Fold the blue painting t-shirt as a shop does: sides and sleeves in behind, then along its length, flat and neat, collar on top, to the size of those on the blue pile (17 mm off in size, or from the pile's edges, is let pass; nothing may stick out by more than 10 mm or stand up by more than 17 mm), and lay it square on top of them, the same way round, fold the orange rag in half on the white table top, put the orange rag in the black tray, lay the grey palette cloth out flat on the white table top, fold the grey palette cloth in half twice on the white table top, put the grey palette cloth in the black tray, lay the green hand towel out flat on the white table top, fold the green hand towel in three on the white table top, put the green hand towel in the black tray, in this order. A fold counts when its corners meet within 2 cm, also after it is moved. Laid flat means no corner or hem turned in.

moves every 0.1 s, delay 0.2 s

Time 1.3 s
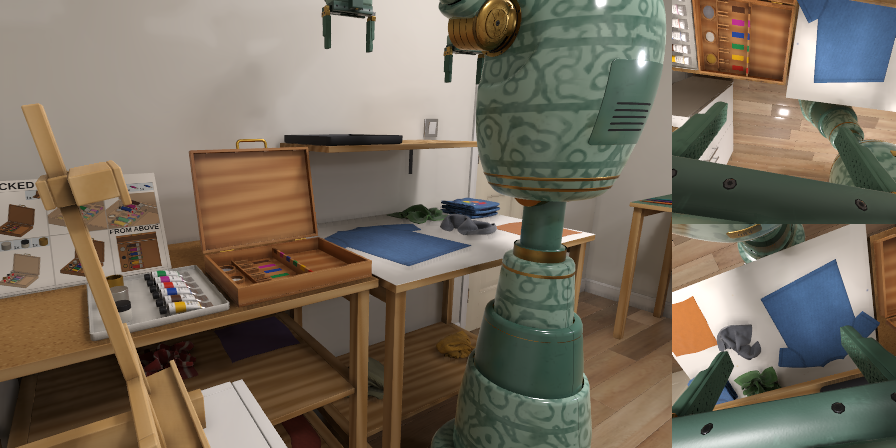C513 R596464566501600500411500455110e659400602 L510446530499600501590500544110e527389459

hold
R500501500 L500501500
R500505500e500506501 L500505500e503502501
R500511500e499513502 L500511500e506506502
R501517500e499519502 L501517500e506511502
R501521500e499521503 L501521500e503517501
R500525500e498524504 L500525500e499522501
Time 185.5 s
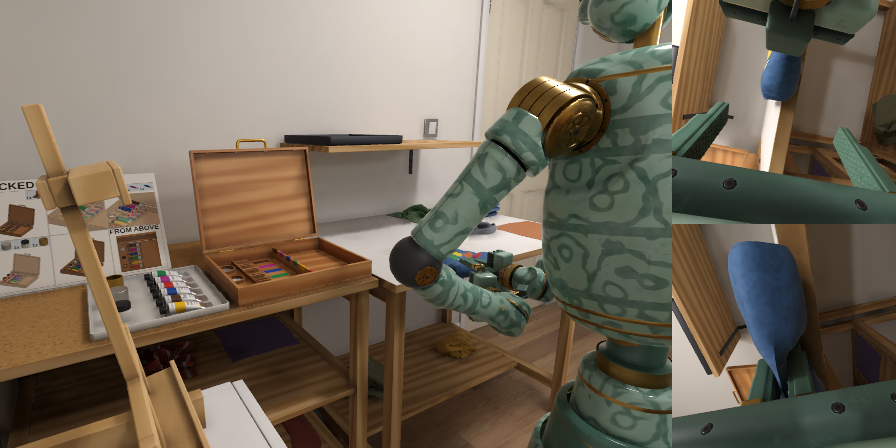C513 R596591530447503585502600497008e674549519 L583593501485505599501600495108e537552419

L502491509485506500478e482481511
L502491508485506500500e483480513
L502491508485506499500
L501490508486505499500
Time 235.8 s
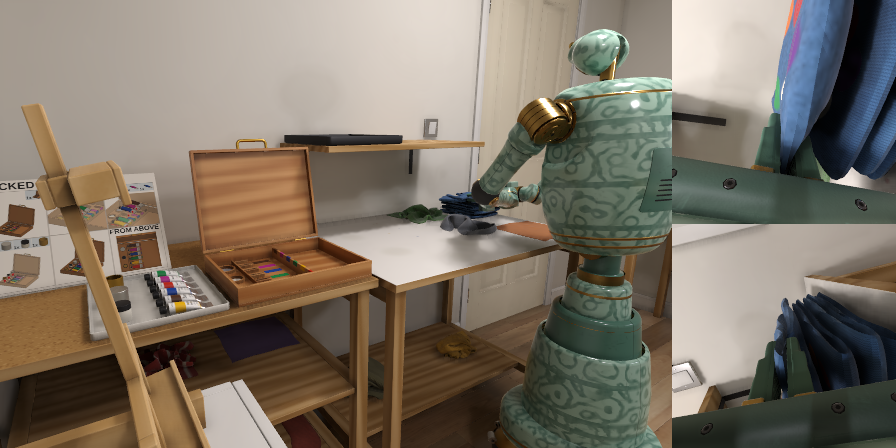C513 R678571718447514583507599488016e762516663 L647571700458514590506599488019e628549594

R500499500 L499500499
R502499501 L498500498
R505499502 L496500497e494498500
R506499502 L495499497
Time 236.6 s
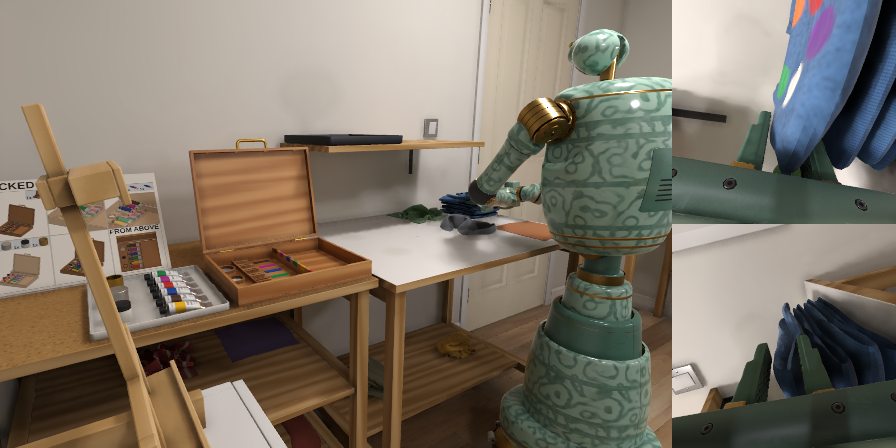C513 R681571719447514583507599488028e763516663 L645571699458514590506599488028e625548593

R509498503 L493498494
R510498503 L491498493
R511498504 L491498493
R510498504 L491499494
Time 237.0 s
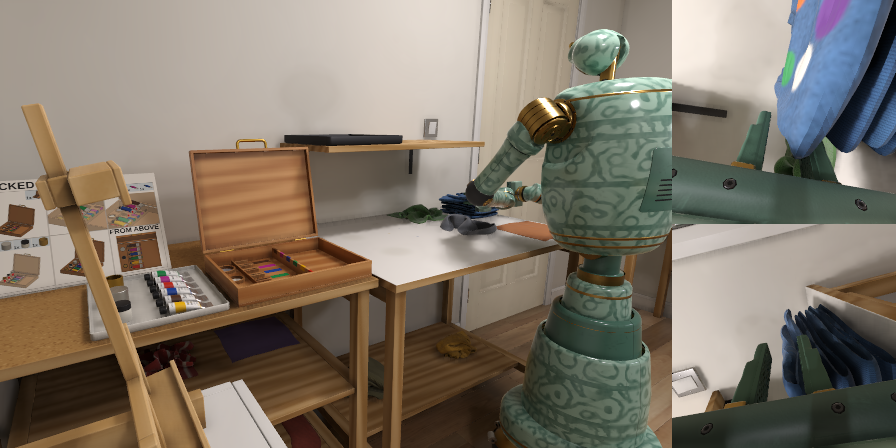C513 R684571721447514583507599488028e766515663 L642571697459514590506599488028e622549591

R509499503 L492499494
R507499502 L494499496
hold
hold
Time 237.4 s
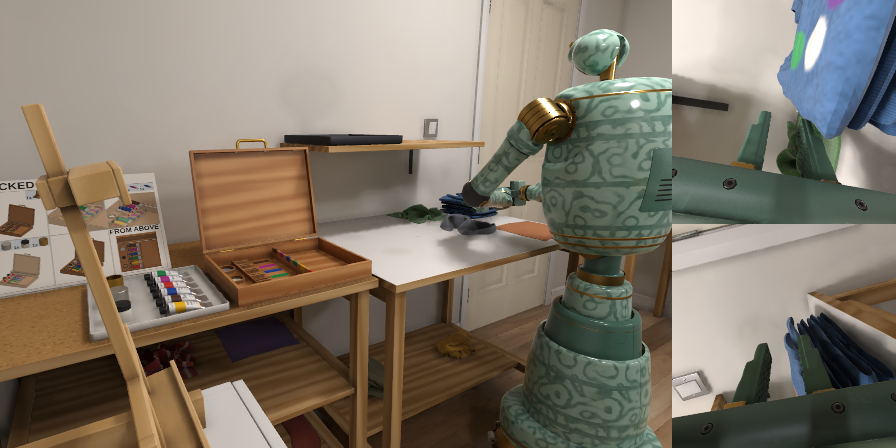C513 R688571722447514583507599488028e769514663 L638571694458514590506599488028e618550589

hold
R500492501495499497500 L503494489497500499500
R500484502489498493500 L507490478494500497500
R500479501487498491500e510464506 L508488474493500497500
R499479501487497491500e509467504 L508488474493500497500e493505489
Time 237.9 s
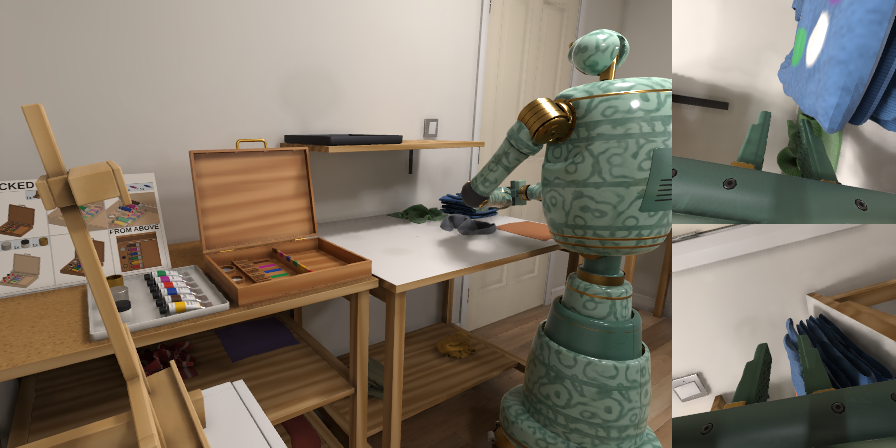C513 R688570723446517583509599485028e770512663 L639570693459516590507599486028e617550587

R500480502487497491500e507467502 L507488475493500497500e495504489
R499480500487497491500e502466501 L507488476492499497500e499505490
R495484496487498491500e494468502 L509489479491499496500
R490489492487498491500e487471502 L511490484489499495500
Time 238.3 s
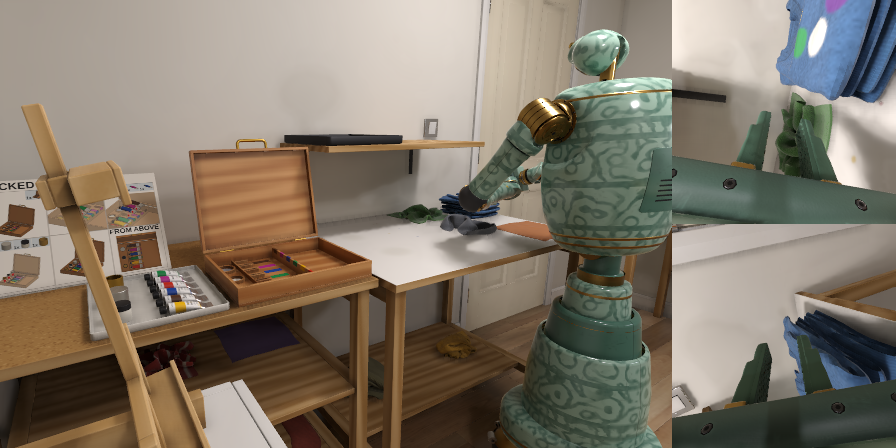C513 R688561724447539575523592468028e774497665 L642565682460527588511596476028e614552581

R489493490488498490500e481472502 L512491487488499495500
R489493490488499491500e480470500 L512491487488499495500
R489492489487499491500e476470499 L512491487489498494500
R489491489487499491500e477471497 L512490487489498494500
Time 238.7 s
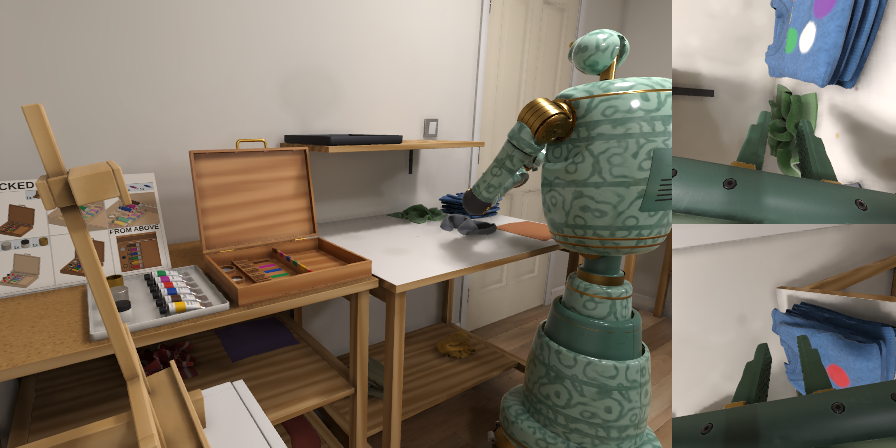C513 R685556721452559565536581453028e770484666 L646561674462543582518590461028e618555580

R490492489488498490500e476475497 L512491486488499495500
R490492489489498491500e479481496 L512490487489499495500e518505502
R494496492492499495500 L507495492493499497500e522504501
hold
